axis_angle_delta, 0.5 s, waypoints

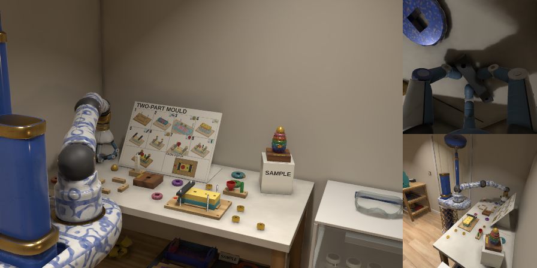R 630 308 -2, 0 -1 -100, 97 25 0, 29, tips 0 -23 131, 20 11 131, -19 9 130. Base. Camera -926 -797 708, 89 36 -29, 39 -92 4

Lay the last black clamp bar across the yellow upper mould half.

position: -1.8 -0.8 6.1; rotation: 0.01 -0.73 0.69 0.2; gripper: 1.3; thumb: 0.0 0.3 -0.1; index: -0.6 -0.3 -0.2; middle: 0.4 -0.1 -0.1
base: 0.0 0.0 0.0
